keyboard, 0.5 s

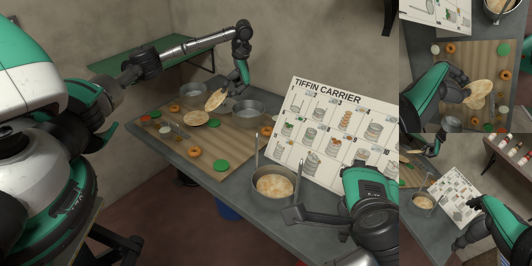R 222 428 320, 14 92 36, 34 -39 86, 96, tips 15 -12 123, 21 106 124, 4 106 125, -13 107 122, -28 104 102. L 45 487 877, -70 70 13, -69 -71 12, 2, tips 15 -38 124, 23 -56 125, 6 -55 125, -10 -43 56, -22 -41 51. Base. Camera 706, -6 60 80, 99 10 0

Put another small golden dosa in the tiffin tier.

L> d40 r23 s36 q20 x2
